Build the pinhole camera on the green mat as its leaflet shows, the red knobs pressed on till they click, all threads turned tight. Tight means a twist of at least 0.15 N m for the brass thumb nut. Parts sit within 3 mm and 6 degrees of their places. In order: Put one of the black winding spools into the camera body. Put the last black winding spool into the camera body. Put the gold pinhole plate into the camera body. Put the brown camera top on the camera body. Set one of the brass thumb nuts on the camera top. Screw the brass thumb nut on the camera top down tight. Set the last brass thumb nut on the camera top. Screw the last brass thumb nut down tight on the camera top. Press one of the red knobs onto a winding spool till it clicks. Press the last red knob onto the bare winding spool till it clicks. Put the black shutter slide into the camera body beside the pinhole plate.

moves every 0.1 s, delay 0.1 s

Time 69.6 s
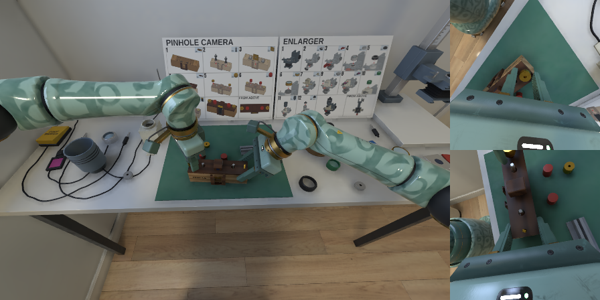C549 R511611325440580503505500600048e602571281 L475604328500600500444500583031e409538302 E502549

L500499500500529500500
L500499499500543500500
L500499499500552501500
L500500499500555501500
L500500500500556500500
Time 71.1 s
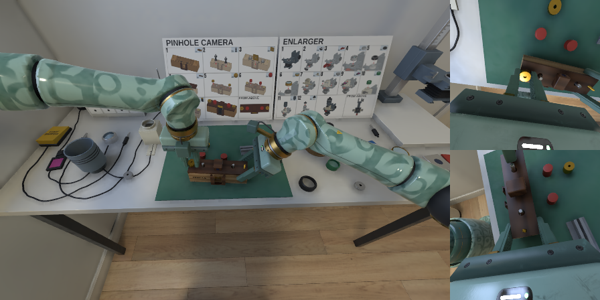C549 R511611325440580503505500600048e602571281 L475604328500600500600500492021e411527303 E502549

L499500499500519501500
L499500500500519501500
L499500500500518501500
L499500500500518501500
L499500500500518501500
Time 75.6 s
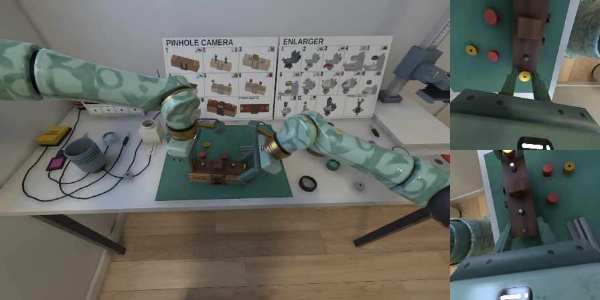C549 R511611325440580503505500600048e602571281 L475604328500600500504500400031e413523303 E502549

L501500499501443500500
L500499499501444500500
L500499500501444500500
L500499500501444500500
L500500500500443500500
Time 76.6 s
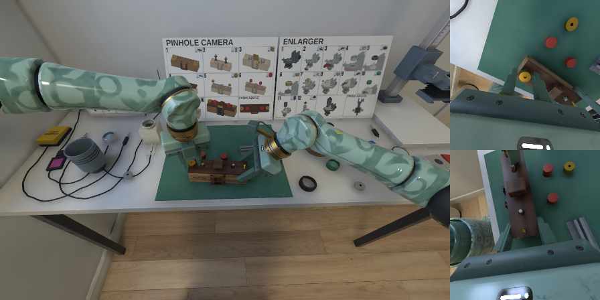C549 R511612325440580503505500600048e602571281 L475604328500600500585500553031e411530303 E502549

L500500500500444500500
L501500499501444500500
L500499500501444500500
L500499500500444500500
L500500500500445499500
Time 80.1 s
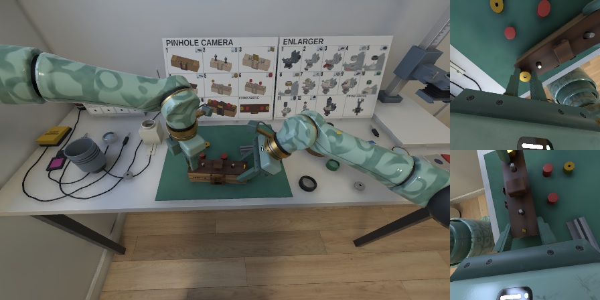C549 R511611325440580503505500600048e602571281 L475604328500600500560500420021e413524303 E502549

L500501499500534500500
L500501499500548500500
L499501499500554500500
L499501499499556501500
L499501499499556501500
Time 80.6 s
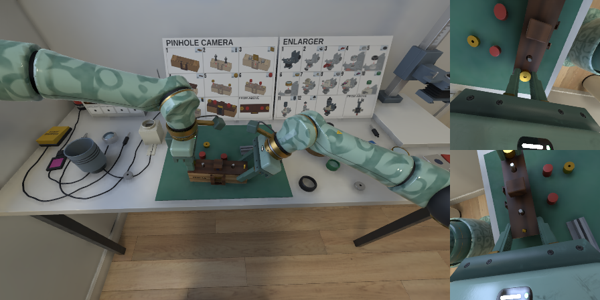C549 R511612325440580503505500600048e602571281 L475604329500600500480500402021e414521302 E502549

L499501499499556500500
L499501499499556500500
L499501499499557501500
L499501498500556501500
L499501498500556501500
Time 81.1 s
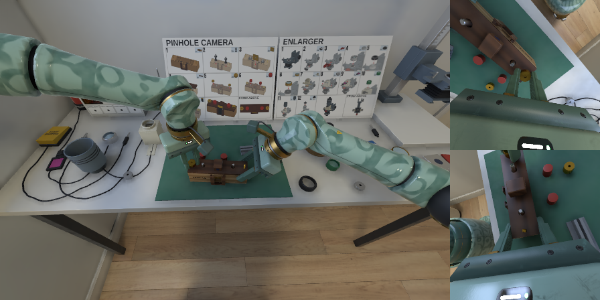C549 R511611325440580503505500600048e602571281 L475604329500600501405500468021e415519302 E502549

L499501499499557501500
L498501499499555501500
L498501499499547501500
L498501499500536501510
L498501499500521501500
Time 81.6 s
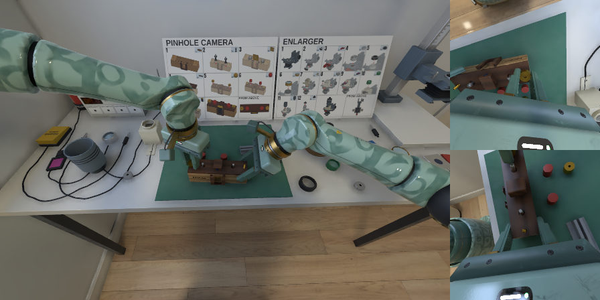C549 R511611325440580503505500600048e602571281 L475604329500600500416500555031e416518302 E502549

L499500499500506500500
L500499499500488500500
L500499499500472500500
L500500499500458500500e503500501
L501500500500448500500
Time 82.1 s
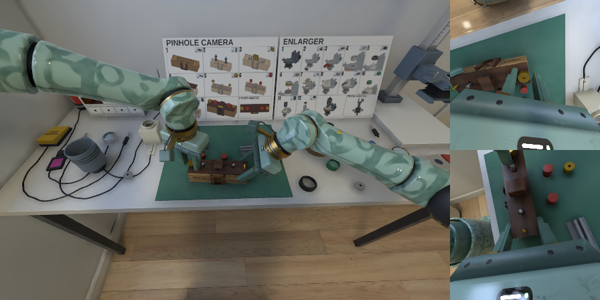C549 R511611325440580503505500600048e602571281 L475604328500600500404500527031e416518302 E502549

L501499500500444500500
L500499500501443500500
L500499499501444500500
L500499499500444500500
L500499500500444500500
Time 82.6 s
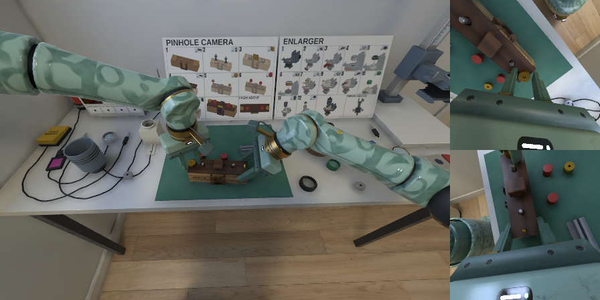C549 R511611325440580503505500600048e602571281 L475604328500600500428500431031e415520302 E502549

L500500500501444500500
L500500499501444500500
L500499499501444500500
L501499499500444500500
L501499500500443500500
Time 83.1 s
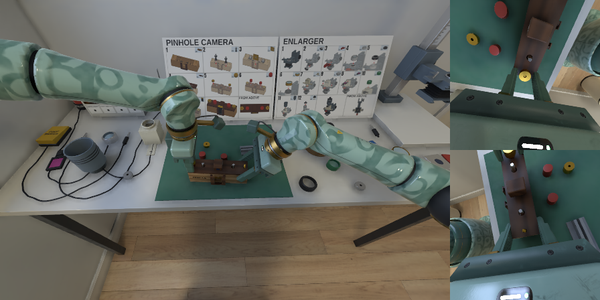C549 R511611325440580503505500600048e602571281 L475604328500600500524500403031e413523302 E502549

L500500500501444500500
L500499500501444500500
L500500499501444500500e498504500
L500500499501444500500
L501499499500444500500
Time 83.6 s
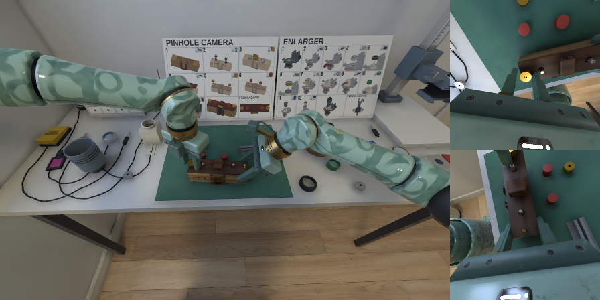C549 R511611325440580503505500600048e602571281 L475604328500600500596500472031e412526303 E502549

L500499500500443500500
L500499500501443500500
L500499499501444500500
L500500499500444500500
L501500500500444500500
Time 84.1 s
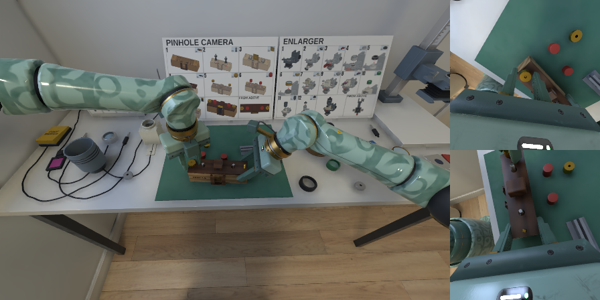C549 R511611325440580503505500600048e602571281 L475604328500600500572500569031e410531303 E502549

L501499500501444500500e499506500
L500499500501444500500
L500499499500444499500
L500500499500446499500
L500500500500453500500
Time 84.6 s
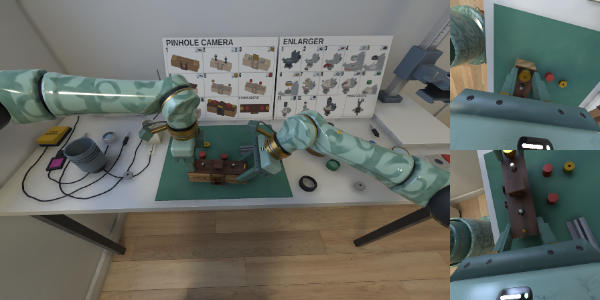C549 R511611325440580503505500600048e602571281 L475604328500600500478500598031e409536302 E502549

L501499500500463500500
L501499499500480500500
L500499499500493500500
hold
hold
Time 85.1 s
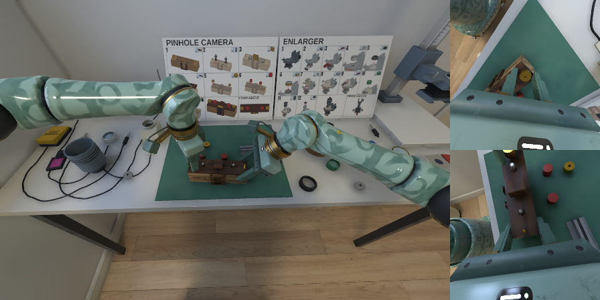C549 R511611325440580503505500600048e602571281 L475604328500600500446500584031e409538302 E502549

L500500500500514500469
L500500500500529500500
L500500499500541500500
L500500499500549500500e501487500
L500500499500554500500
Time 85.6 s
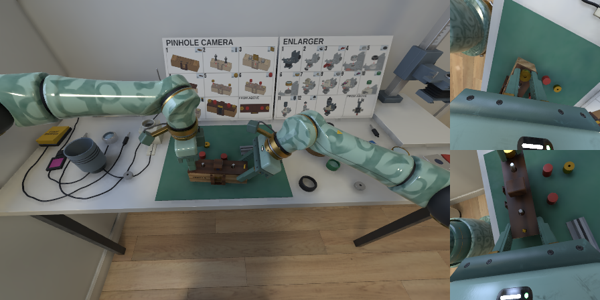C549 R511611325440580503505500600048e602571281 L475604328500600500499500600021e410534303 E502549

L499500499500555501500
L499500499500554501500
L499500499500554501500
L499500499500555501500
L499500499500555501500
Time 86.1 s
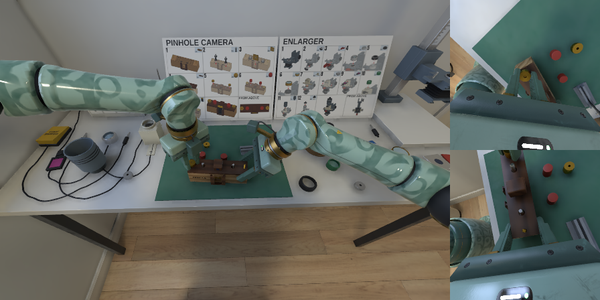C549 R511611325440580503505500600048e602571281 L475604328500600500584500554021e411529303 E502549

L499500500500554501500
L499500500499554501500
L499500500499554501500
L499500500500554501500
L499500500500554500500
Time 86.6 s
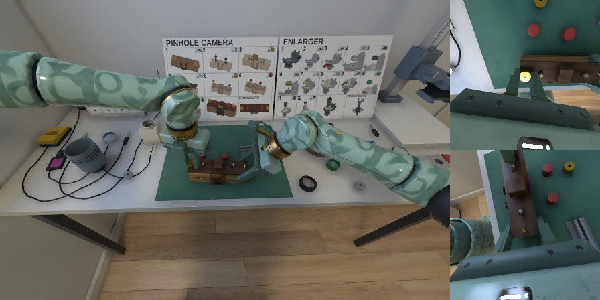C549 R511611325440580503505500600048e602571281 L475604328500600500590500457021e412526303 E502549

L499500499500554500500
L499501499500555500500
L499501499500554501500
L499501499500546501500
L499501499500537500500
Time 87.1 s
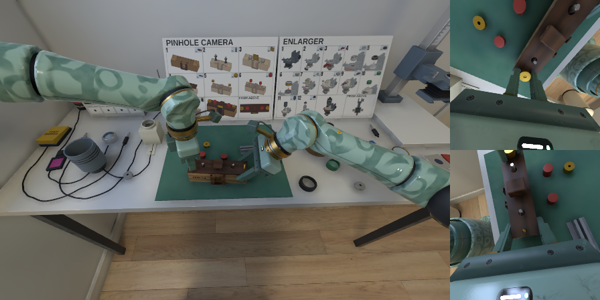C549 R511611325440580503505500600048e602571281 L475604328500600500517500401021e413523302 E502549

L499501499499531500500
L499501499499529500500
L499501499500528501500
L499501499500528501500
L499501499500528501500e504494500
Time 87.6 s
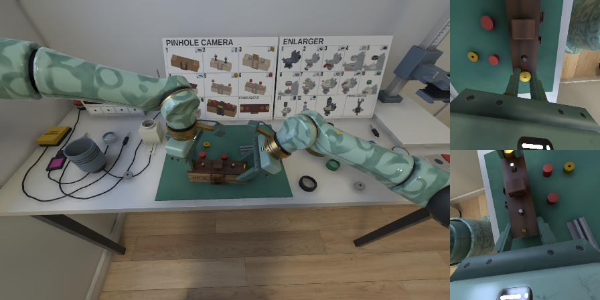C549 R511611325440580503505500600048e602571281 L475604328500600501463501407021e414521302 E502549

L499501499499528500500
L499501499499529500500
L499500499499527500500
L500500498500521501500
L500500498500514501500
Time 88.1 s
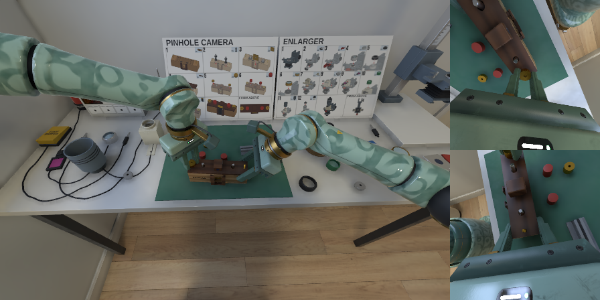C549 R511611325440580503505500600048e602571281 L475604329500600500425500434021e415519302 E502549

L500500498500511500500
L500500498499510500500
L500500498499510500500
L499500498500511500500
L499500499500517500500
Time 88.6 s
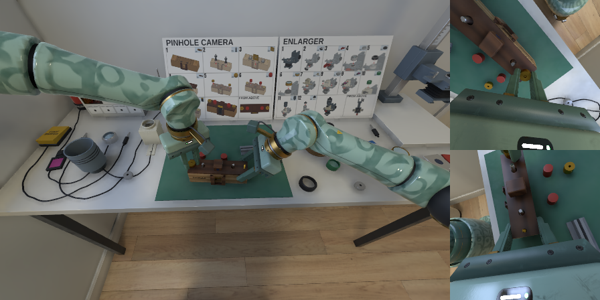C549 R511611325440580503505500600048e602571281 L475604329500600501413501450021e415519302 E502549

L499500499499522501500
L499500498499516501500
hold
L499500498
hold
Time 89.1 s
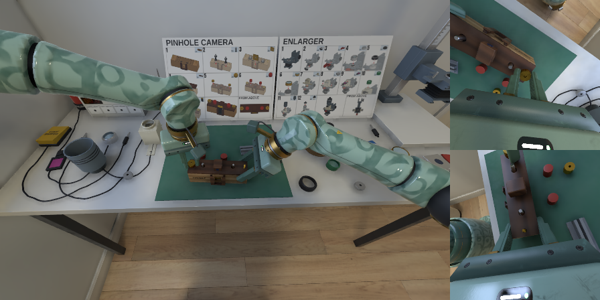C549 R511611325440580503505500600048e602571281 L475604329500600500405500469021e415518302 E502549

L500499499500500500500
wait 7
R501500500500501500514 L500499500500500500512
hold
hold
hold
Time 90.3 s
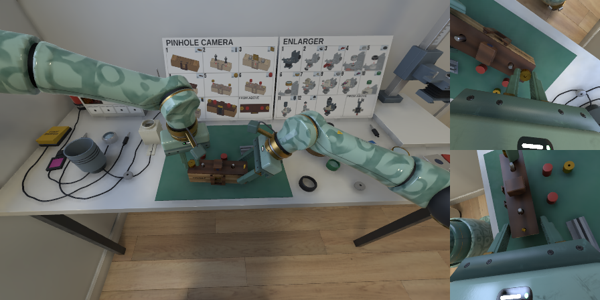C549 R511612325440580503505500600062e602571280 L475604329500600500405500469033e415519302 E502549

hold
L500500499
hold
hold
hold
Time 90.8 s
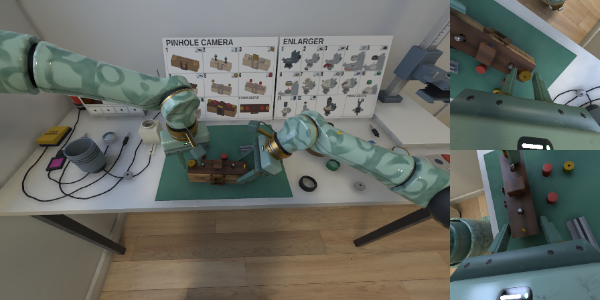C549 R511612325440580503506500600062e603571281 L475604329500600500405500469033e415519302 E502549

hold
R502493499 L500494499
R504485499 L499489498499499500507
R507475499 L500491498496491496500
R508470502500500500494 L501497498493481491512
R497473513500501499500 L500501498491475488500
